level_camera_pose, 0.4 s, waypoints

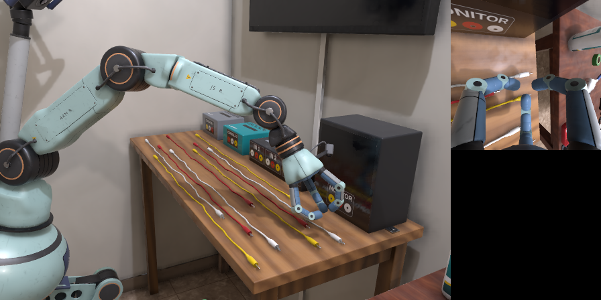R 223 381 718, 49 81 -32, -14 -30 -95, 22, tips 0 -19 133, 16 10 133, -16 10 132. Base. Camera 436, 0 31 95, 100 -1 0
R556595430549581468486470405022t500500500i500500500m500500500 B500500500

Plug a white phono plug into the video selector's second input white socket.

R556604428548582468486471405022
